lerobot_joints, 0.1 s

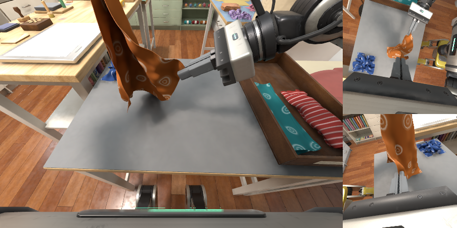R joints 92 59 -77 132 -73 43 -13, 352 -29 192, 16 82 -54, 99 -14 8, 2. L joints 134 38 -92 77 -41 102 -37, 401 137 382, -1 -42 -91, -100 1 0, 2. Torso joints 287. Base. Head 0 53. Camera 114 0 352, 61 0 -80, 0 -100 0
{"right_j1.pos": 92.3, "right_j2.pos": 58.7, "right_j3.pos": -77.5, "right_j4.pos": 131.6, "right_j5.pos": -73.3, "right_j6.pos": 43.1, "right_j7.pos": -12.6, "right_grip.pos": 2, "left_j1.pos": 134.2, "left_j2.pos": 38.2, "left_j3.pos": -91.6, "left_j4.pos": 77.0, "left_j5.pos": -41.4, "left_j6.pos": 102.2, "left_j7.pos": -36.9, "left_grip.pos": 2, "t1.pos": 286.5, "forward.pos": 0.0, "left.pos": 0.0, "turn_left.pos": 0.0, "pan.pos": 0.1, "tilt.pos": 52.7}

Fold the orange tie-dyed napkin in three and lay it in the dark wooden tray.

{"right_j1.pos": 95.9, "right_j2.pos": 60.2, "right_j3.pos": -76.4, "right_j4.pos": 130.6, "right_j5.pos": -67.3, "right_j6.pos": 48.8, "right_j7.pos": -15.4, "right_grip.pos": 0, "left_j1.pos": 134.4, "left_j2.pos": 40.3, "left_j3.pos": -91.4, "left_j4.pos": 80.5, "left_j5.pos": -41.1, "left_j6.pos": 101.5, "left_j7.pos": -35.8, "left_grip.pos": 5, "t1.pos": 286.5, "forward.pos": 0.0, "left.pos": 0.0, "turn_left.pos": 0.0, "pan.pos": 0.0, "tilt.pos": 52.7}
